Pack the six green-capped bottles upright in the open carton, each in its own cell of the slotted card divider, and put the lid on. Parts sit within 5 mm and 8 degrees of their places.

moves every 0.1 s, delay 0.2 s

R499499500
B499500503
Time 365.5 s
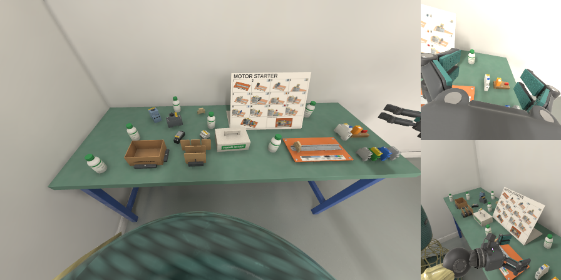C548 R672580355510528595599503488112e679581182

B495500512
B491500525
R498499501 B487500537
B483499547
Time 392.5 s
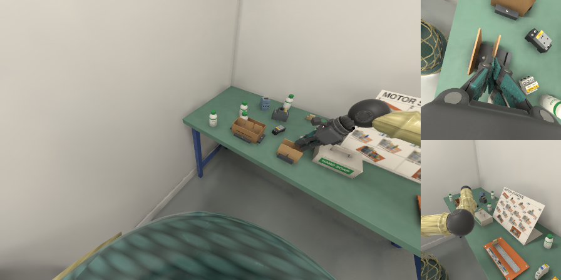C548 R601622353468591525561500579002e681557236

R499479500
R499466500500502500500
R499457501500505500500
R496458503500510500500e496485501
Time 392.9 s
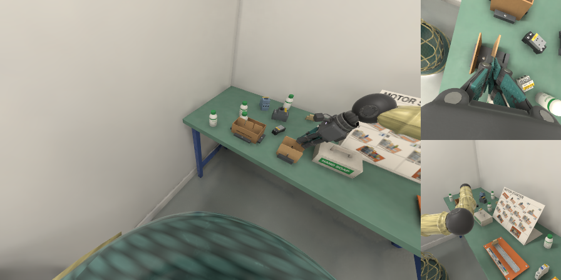C548 R601615353468591525562500579002e681555235

R492464506500515500500e496485504
R488472509500517500500e494483510
R485477511500518500500
R481482514500518500500
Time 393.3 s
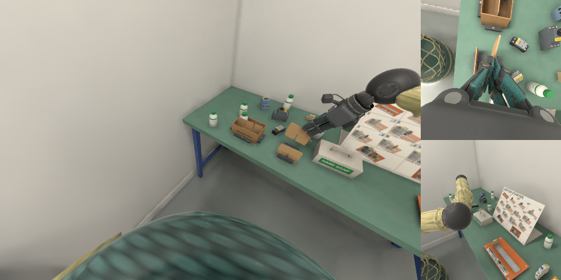C548 R599600354472591530573500569002e679549235

R478487516500518500500
R476491517500518500500
R475495517500518500500
R475498517500519499500
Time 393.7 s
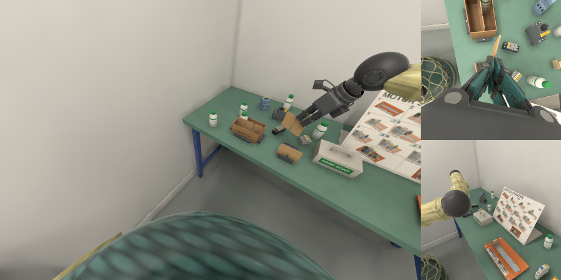C548 R590591361482591536590500543002e675539243

R476499518500519499500
R476499518501518500500e480481532
R475499517501518500500
R475500517500518500500
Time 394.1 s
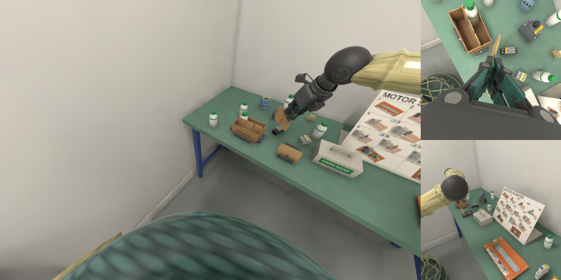C548 R581590368492592539598500520002e667528257

R475500517500518500500
R475500517500518500500
R475500517500518500500
R475500517501518500500
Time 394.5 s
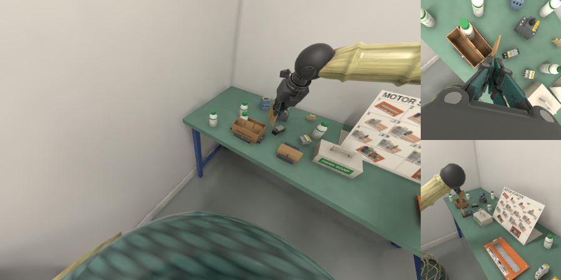C548 R570590375503592540600500492002e656519271

R475500517501518500500
R476500517500518500500e466488531
R475502517500518500500e465491531
R473506518500517499500e462493532
